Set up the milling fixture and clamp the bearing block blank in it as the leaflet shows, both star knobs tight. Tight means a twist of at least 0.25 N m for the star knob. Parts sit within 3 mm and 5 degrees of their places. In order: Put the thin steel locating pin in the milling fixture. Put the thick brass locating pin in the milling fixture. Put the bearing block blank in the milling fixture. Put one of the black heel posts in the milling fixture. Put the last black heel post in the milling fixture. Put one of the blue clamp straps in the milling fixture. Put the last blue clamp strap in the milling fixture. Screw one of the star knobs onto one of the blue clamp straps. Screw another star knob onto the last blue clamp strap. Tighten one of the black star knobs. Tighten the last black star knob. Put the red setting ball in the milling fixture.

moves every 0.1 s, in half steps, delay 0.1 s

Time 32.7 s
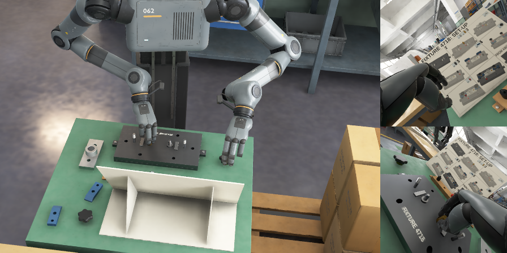C541 R479825597504599486528485405009t516533624i524558625m506560625r486543556e396771677 L546795546492594467521534592032t517477624i526429625m506429625r487460567e600767661

Rt500498500i500502500m500502500
Rt500498500i500503500m500503500
Rt500493500i501510500m500508500r500498504
Rr500499505
Rm500504500r500499505
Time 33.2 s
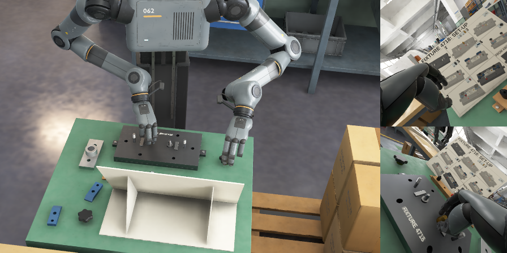C541 R479825597503599486528485405021t516528624i525565625m506567625r487542558e396771677 L546795546492594467521534592032t517477624i526429625m506429625r487460567e600767661

Ri500502500r500499506
hold
Rr500499504
hold
hold
R500486500r500500501
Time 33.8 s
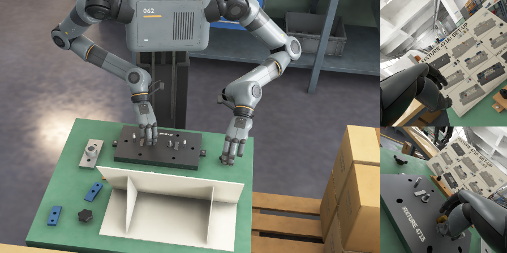C541 R479825597503599486528485405027t516525624i525569625m506569625r487540566e396771677 L546795546492594467521534592032t517477624i526429625m506429625r487460567e600767661

R500462500e494498498
R500460500e482498480
R500478500e469500452
Re461500432
Re461498424
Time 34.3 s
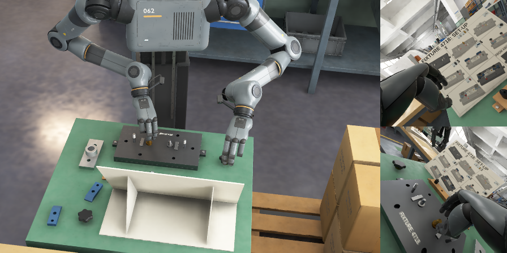C541 R479819597503599486528485405027t516525624i525569625m506569625r487540567e392770672 L546795546492594467521534592032t517477624i526429625m506429625r487460567e600767661

Re465494422
R498500500e469490422
Re475490422
R496496498500504500500t501496500i500503500m500503500e483492434
R486484496500518500500t501491500i501509500m500509500e498500474
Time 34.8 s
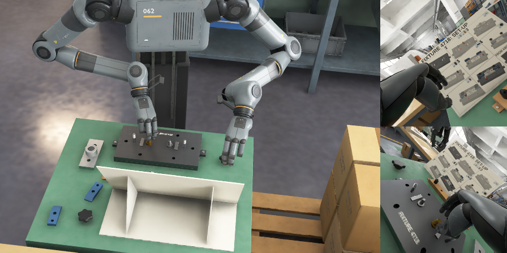C541 R479819597503599486528485405027t516525624i525569625m506569625r487540567e383768652 L546795546492594467521534592032t517477624i526429625m506429625r487460567e600767661

R476476494500530500500t500486500i501514500m500514500e510506510
R470478494500534500500t500489500e512508524
R464484494500536502500e510508520
R460490490498536502500e508506516
R458492488498536502500e510506526
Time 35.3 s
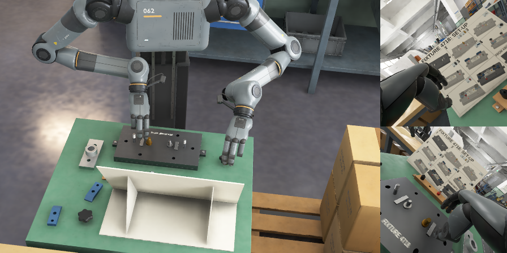C541 R472814596500599485504485401054t517512624i527583625m506583625r487540567e384769651 L546795546492594467521534592032t517477624i526429625m506429625r487460567e600767661

R458494488500536502500
R458496490500536500500
R458498490498536500500
R458498490498536502500
R458498490500536502500
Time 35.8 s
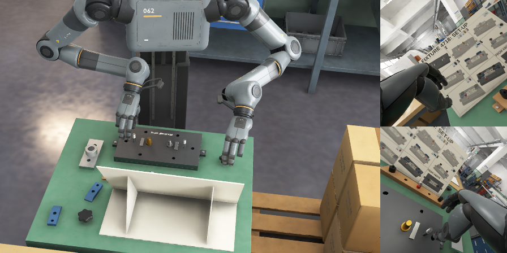C541 R460813593495599486471485406056t517511624i527583625m506583625r487540567e386770658 L546795546492594467521534592032t517477624i526429625m506429625r487460567e600767661

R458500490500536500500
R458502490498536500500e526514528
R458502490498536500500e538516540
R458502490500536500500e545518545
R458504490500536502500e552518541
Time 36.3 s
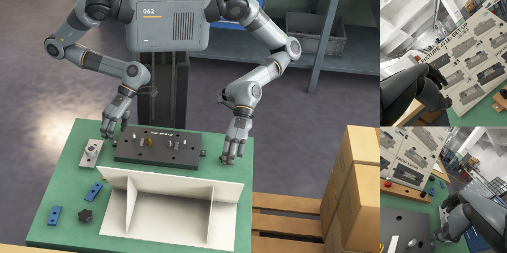C541 R449813590491599488441485421056t517511624i527583625m506583625r487540567e393774666 L545795546492594467521534592032t517477624i526429625m506429625r487460567e600767661

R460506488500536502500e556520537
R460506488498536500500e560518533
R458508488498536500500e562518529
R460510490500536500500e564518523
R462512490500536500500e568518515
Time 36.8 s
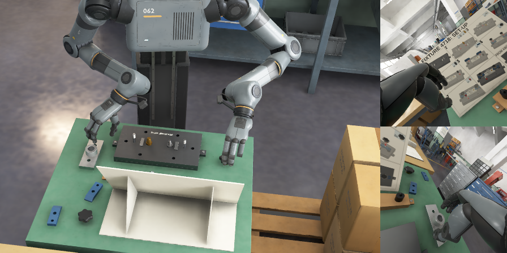C541 R437815587488599491418485445056t517511624i527583625m506583625r487540567e408778675 L546795546492594467521534592032t517477624i526429625m506429625r487460567e600767661

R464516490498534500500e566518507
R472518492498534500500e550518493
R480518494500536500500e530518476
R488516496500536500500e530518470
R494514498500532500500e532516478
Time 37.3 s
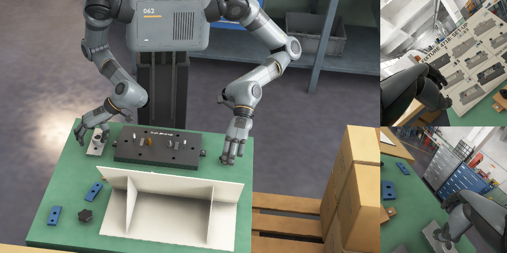C541 R429819585487599495404486475056t517511624i527583625m506583625r487540567e422783675 L546795546492594467521534592032t517477624i526429625m506429625r487460567e600767661

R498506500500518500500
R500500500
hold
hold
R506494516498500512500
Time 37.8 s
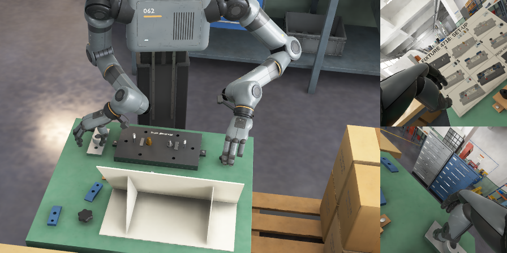C541 R428821585486599497402486489056t517511624i527583625m506583625r487540567e427785672 L546795546492594467521534592032t517477624i526429625m506429625r487460567e600767661

R512490534496498522500
R515494554498498516500
R515502566500498504500
R511506558500498488500
R508510540502498480500
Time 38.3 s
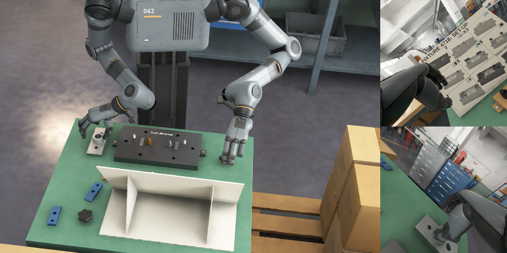C541 R431820595477597496404476488056t517511624i527583625m506583625r487540567e425782680 L546795546492594467521534592032t517477624i526429625m506429625r487460567e600767661

R504508520502500484500
R500502506502500494500
hold
hold
R500506500
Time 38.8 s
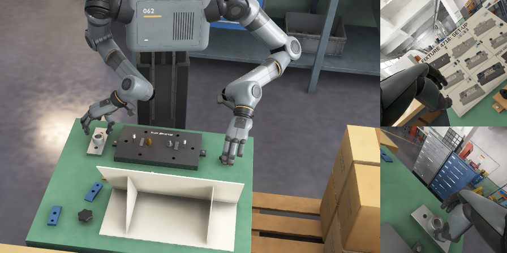C541 R432821600487599497402486487056t517511624i527583625m506583625r487540567e424778686 L546795545492594467521534592032t517477624i526429625m506429625r487460567e600767661

R500514502
R500520500e492500498
R500524500e492502496
R500522500
R500520500
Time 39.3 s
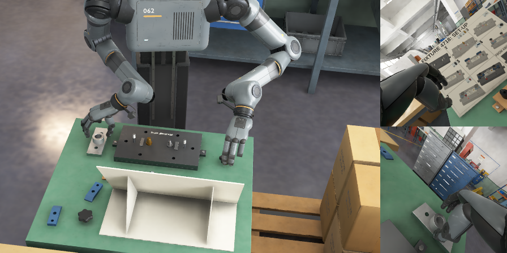C541 R432825600486599497402486487056t517511624i527583625m506583625r487540567e423778686 L546795546492594467521534592032t517477624i526429625m506429625r487460567e600767661

R500516500
R500514500
hold
hold
Rt500505500i500498500m500497500
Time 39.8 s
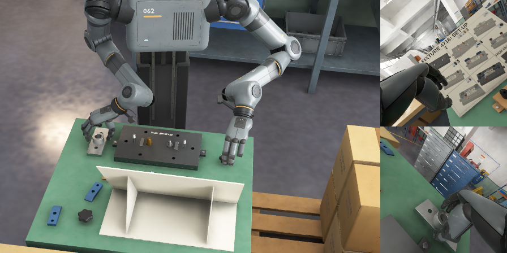C541 R432829600486599497402486487056t517511624i527583625m506583625r487540567e424778686 L546795546492594467521534592032t517477624i526429625m506429625r487460567e600767661

Rt500507500i500495500m500495500
Rm500495500
Rt500504500i500495500m500495500
Rt500504500i500495500m500495500
Ri500495500m500495500
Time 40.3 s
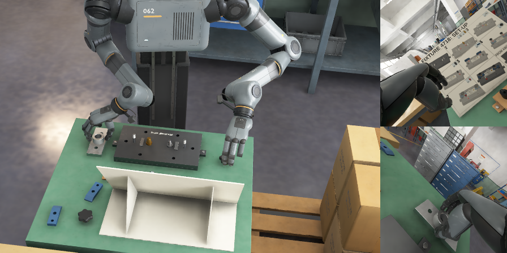C541 R432829600487599497402486487043t517518624i526577625m506577625r487540567e424778686 L546795546492594467521534592032t517477624i526429625m506429625r487460567e600767661

Rt500504500i499494500m500495500
Rt500504500i499494500m500494500
Rt500504499i500497499m500497499
Rt501517496i499492498m500492497r500500498
Rt503529492i499487497m500487495r500500497
R500500500t503532489i499485496m500485494
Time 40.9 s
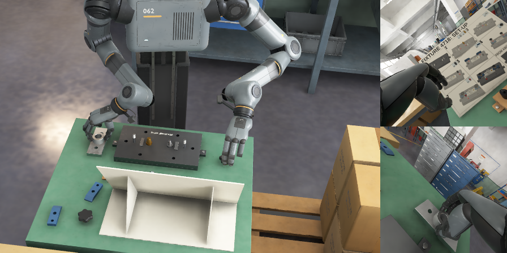C541 R432829600487599497402486487034t517521623i526572625m506572625r487541566e424778686 L545795546492594467521534592032t517477624i526429625m506429625r487460567e600767661

Rt503532490i499483496m500484495r500500497
Rm500483494r500500497
Rr500500497
Rt504532489r500500497
hold
R500496500500498500500m500484494r500501497
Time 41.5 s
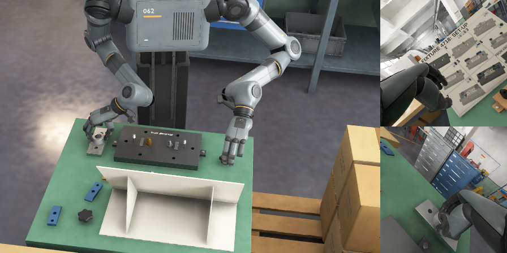C541 R432829600487599497402486487033t516522623i526571625m506571625r487541561e424778686 L546795546492594467521534592032t517477624i526429625m506429625r487460567e600767661

R502478496500492498500
R504460488500484496500e494494508
R510452470502474496500r500501498e502500500
R517452450502468494500e500512482
R523458436502464494500
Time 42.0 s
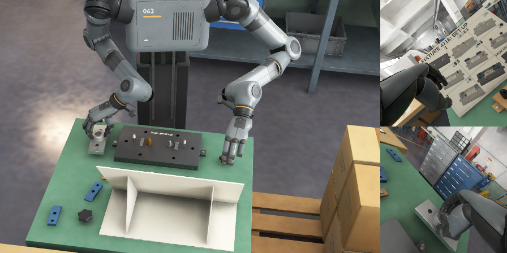C541 R433823597490599496404489476033t517522623i526571625m506572625r487542557e423777686 L545795546492594467521534592032t517477624i526429625m506429625r487460567e600767661

R527468432502464494500
R531474432502464494500
R535476434502464496500
R541476436502464496500
R549480443502464496500e493520442
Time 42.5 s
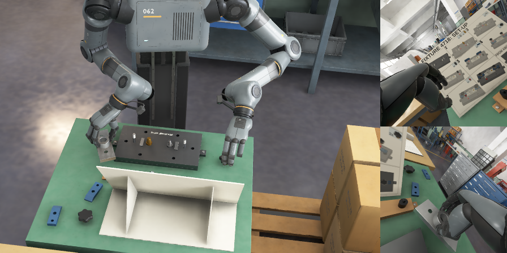C541 R441814580496600496417494445033t517522623i526571625m506572625r486542556e421784674 L545795545492594467521534592032t517477624i526429625m506429625r487460567e600767661

R559482453500462498500
R564484467500462498500
R570486487500464498500
R574488507500464500500
R574492527498464500500
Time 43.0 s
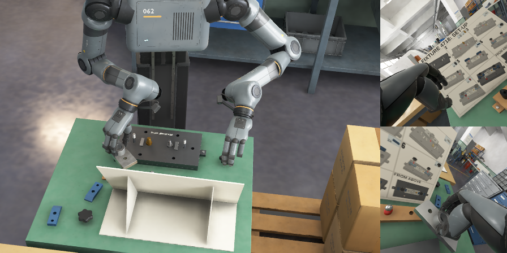C541 R457810569499600496440496420033t517522623i526571625m506572625r486542556e421788661 L545795545492594467521534592032t517477624i526429625m506429625r487460567e600767661

R568496541496464500500e476492508
R559498551496464500500
R555502555496462500500
R553504559496464500500
R551506561496464500500
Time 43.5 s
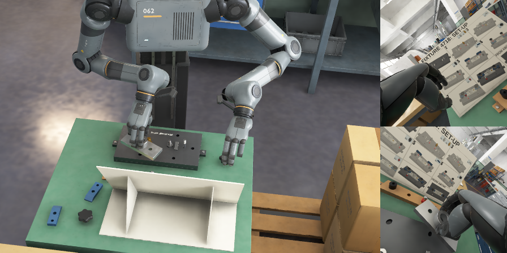C541 R475810579499600493471493405033t517522623i526571625m506572625r486542556e415786663 L545795546492594467521534592032t517477624i526429625m506429625r487460567e600767661

R547508561494464500500
R541512558494464500500
R529516546494464498500
R520516532494466498500e450480487
R510510516496478498500
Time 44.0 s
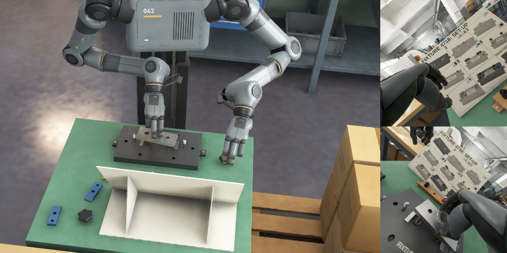C541 R487813594502599487504487401033t517522623i526571625m506572625r486542556e405781666 L546795546492594467521534592032t517477624i526429625m506429625r487460567e600767661

hold
hold
hold
R500502500
R498508500502500500500
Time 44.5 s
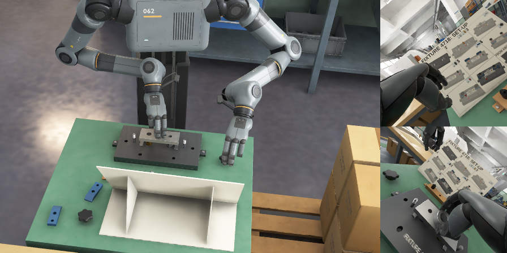C541 R488814596504599486513485402033t517522623i526571625m506572625r486542556e401779664 L546795546492594467521534592032t517477624i526429625m506429625r487460567e600767661

R498510500
R500508500
R500506500
R500504500
R500504502
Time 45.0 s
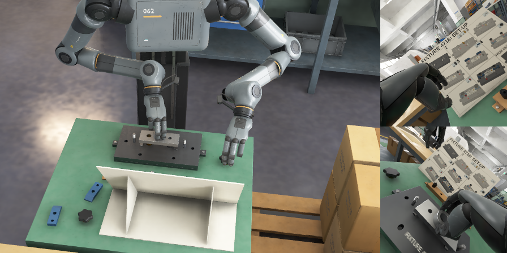C541 R488817596504599487513486402033t517522623i526571625m506572625r486542556e401779664 L546795546492594467521534592032t517477624i526429625m506429625r487460567e600767661

R500506502
R500508500
R498510500
R498512500
R500514500
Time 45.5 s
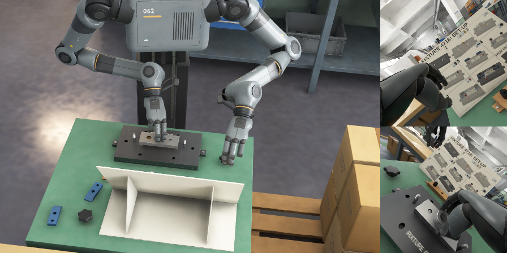C541 R488819596504599487513486402033t517522623i526571625m506572625r486542556e401779664 L546795546492594467521534592032t517477624i526429625m506429625r487460567e600767661

R500508500
hold
hold
R500500500t502517496i499491498m500492497 L494504502
Rt499500500i500499500m500499500 L486510502
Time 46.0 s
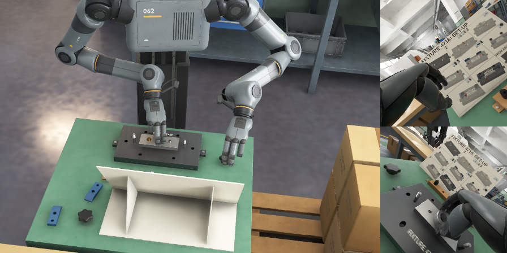C541 R488821596504599487513486402033t517522623i526571625m506572625r486542556e400779664 L545795546492594467521534592032t517477624i526429625m506429625r487460567e600767661

R500498502t500499500i500501500m500501500 L476516504
R500494502t500499500i500502500m500502500 L470518506502498500500
R500474502t500499500i500502500m500502500 L466520508
R496456496t501503500i500498500m500498500r500498510 L462520508504500498500
R476460476492502498500t501509499i500495499m500495499r500498509 L458522510
